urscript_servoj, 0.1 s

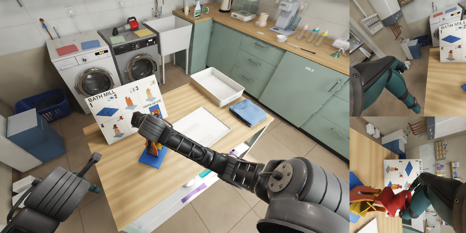R joints 11 23 -7 119 -9 -86 -16, 543 -376 264, 11 -64 -76, 98 18 -1, 36, tips 15 10 124, 15 78 125, 6 44 65, -10 42 58. L joints 80 19 -82 104 45 -92 96, 527 -45 327, 1 -15 -99, -98 -20 2, 96, tips 15 12 123, 21 -106 124, 4 -106 125, -13 -107 122. Torso joints 580. Base. Camera 201 -66 821, 34 -56 -76, -85 -53 0
servoj([0.1971, 0.4042, -0.1194, 2.0732, -0.1511, -1.5006, -0.2718]) # right
rq_move(160) # right
set_thumb([0.015, 0.010, 0.124]) # right
set_index([0.015, 0.078, 0.125]) # right
set_middle([0.006, 0.044, 0.065]) # right
set_ring([-0.010, 0.042, 0.058]) # right
servoj([1.3941, 0.3232, -1.4309, 1.8134, 0.7859, -1.6061, 1.6733]) # left
rq_move(0) # left
set_thumb([0.015, 0.012, 0.123]) # left
set_index([0.021, -0.106, 0.124]) # left
set_middle([0.004, -0.106, 0.125]) # left
set_ring([-0.013, -0.107, 0.122]) # left
set_torso([0.580])
set_base([0.000, 0.000, 0.0000])

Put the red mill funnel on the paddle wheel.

servoj([0.1837, 0.4082, -0.1218, 2.0734, -0.1548, -1.4809, -0.2704]) # right
rq_move(199) # right
set_thumb([0.015, 0.016, 0.124]) # right
set_index([0.015, 0.072, 0.124]) # right
set_middle([0.006, 0.044, 0.066]) # right
